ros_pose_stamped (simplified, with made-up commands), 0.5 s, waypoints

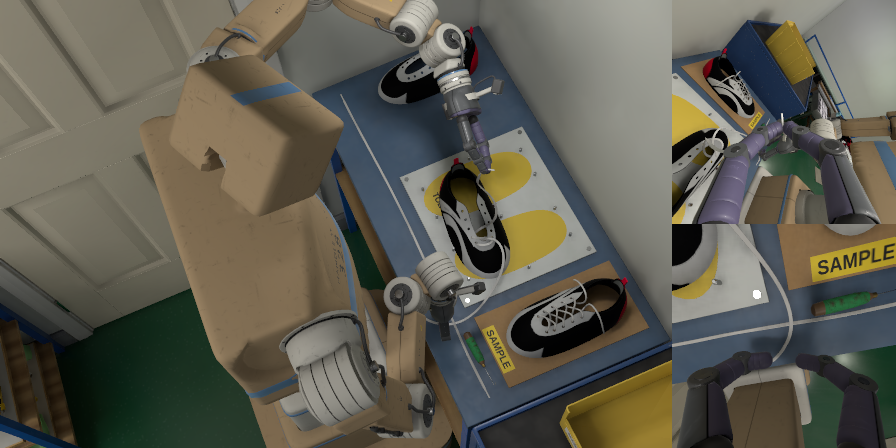R 257 -101 43, 0 0 -100, -24 -97 0, 23, tips 0 -20 130, 0 20 131. L 416 54 306, -7 -93 -36, -52 -28 81, 0, tips 0 7 147, 0 -9 148. Base. Camera 51 -580 1660, 5 43 -90, 92 -37 -12
right_pose: {position: {x: 0.2565, y: -0.1010, z: 0.0432}, orientation: {x: -0.992, y: 0.123, z: -0.001, w: 0.001}}
right_gripper: {position: 0.0234}
right_thumb: {thumb_x: 0.0000, thumb_y: -0.0202, thumb_z: 0.1296}
right_index: {index_x: 0.0000, index_y: 0.0199, index_z: 0.1307}
left_pose: {position: {x: 0.4162, y: 0.0536, z: 0.3063}, orientation: {x: 0.789, y: -0.245, z: 0.124, w: 0.550}}
left_gripper: {position: 0.0000}
left_thumb: {thumb_x: 0.0000, thumb_y: 0.0066, thumb_z: 0.1474}
left_index: {index_x: 0.0000, index_y: -0.0088, index_z: 0.1482}
base: {forward: 0.0000, left: 0.0000, turn_left: 0.000}

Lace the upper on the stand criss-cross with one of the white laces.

right_pose: {position: {x: 0.2581, y: -0.1059, z: 0.0090}, orientation: {x: -0.952, y: 0.306, z: 0.002, w: 0.000}}
right_gripper: {position: 0.0146}
right_thumb: {thumb_x: 0.0000, thumb_y: -0.0168, thumb_z: 0.1296}
right_index: {index_x: 0.0000, index_y: 0.0135, index_z: 0.1292}
left_pose: {position: {x: 0.4163, y: 0.0537, z: 0.3062}, orientation: {x: 0.789, y: -0.245, z: 0.124, w: 0.550}}
left_thumb: {thumb_x: 0.0000, thumb_y: -0.0074, thumb_z: 0.1408}
left_index: {index_x: 0.0000, index_y: 0.0100, index_z: 0.1394}
base: {forward: 0.0001, left: 0.0000, turn_left: 0.000}
